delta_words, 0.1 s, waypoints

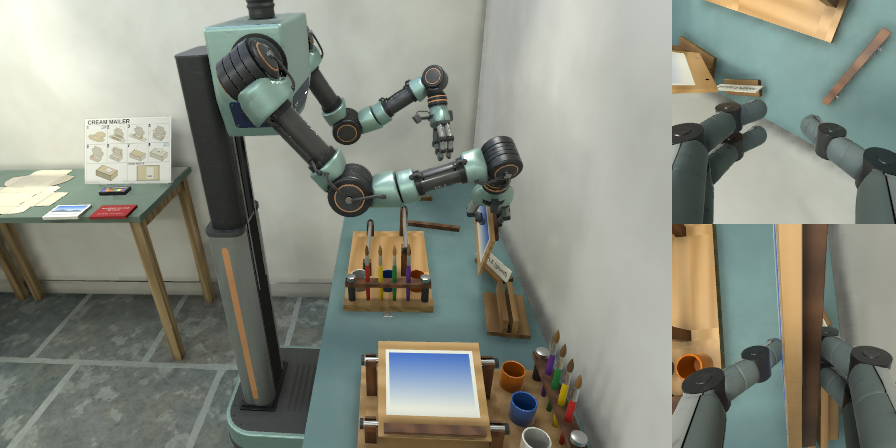R 338 547 979, 9 87 48, 99 -2 -15, 1, tips 0 -7 145, 12 11 146, -12 11 146. L 299 498 1320, 4 89 -45, -13 46 88, 26, tips 0 22 145, 12 -21 147, -12 -21 146. Base. Camera 767, -3 48 88, 100 6 0

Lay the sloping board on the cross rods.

R left 7 away 24 tipaway 6 ccw 1 tipright 1 close 1t500529480i500477488m500475487 L right 4 up 6 near 17 tipnear 4 ccw 10 tipleft 7t500500500i500500499m500500500 B500500500
